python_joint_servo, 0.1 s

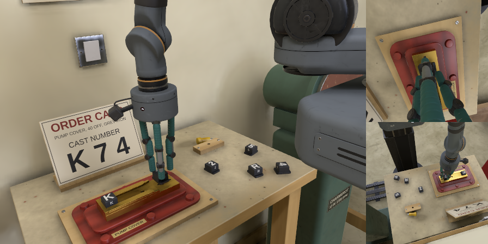R joints -40 16 45 124 -3 13 81, 461 224 946, 0 0 -100, -87 -50 0, 33. Torso joints 906. Base. Camera -86 520 1318, 77 -51 -38, -58 -82 -6
arm.servo_j([-0.692, 0.275, 0.778, 2.168, -0.052, 0.224, 1.407])
arm.gripper.move(0.033)
torso.move(0.906)
base.move(0.000, 0.000, 0.000)

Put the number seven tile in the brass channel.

arm.servo_j([-0.707, 0.267, 0.810, 2.142, -0.054, 0.217, 1.426])
arm.gripper.move(0.024)
